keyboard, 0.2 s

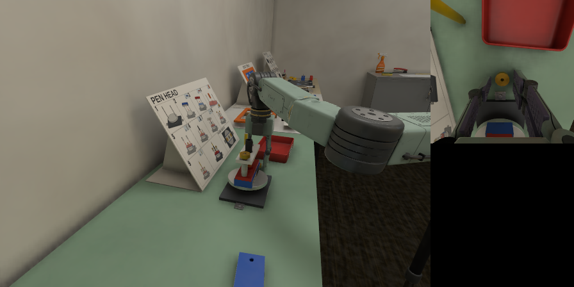R 136 351 714, -1 100 0, 94 0 -34, 41. Camera 1186, -1 38 92, 100 2 0

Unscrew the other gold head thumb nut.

> a1 r38 s3 e3 x2
